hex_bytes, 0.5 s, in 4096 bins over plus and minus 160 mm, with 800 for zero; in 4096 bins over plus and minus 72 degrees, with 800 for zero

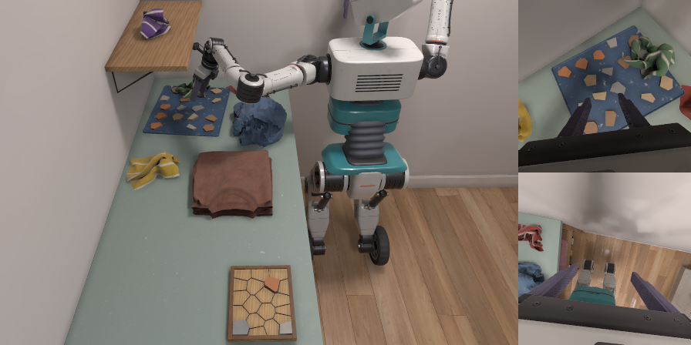R 442 686 1788, 0 100 0, 100 0 6, 128. L -261 936 1548, -37 91 17, 42 1 91, 64. Base. Camera 1060, 0 67 74, 100 0 0

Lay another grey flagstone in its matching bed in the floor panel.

8097F97FC8008008000007F97EB7FC8008008007F48B97FB7D5
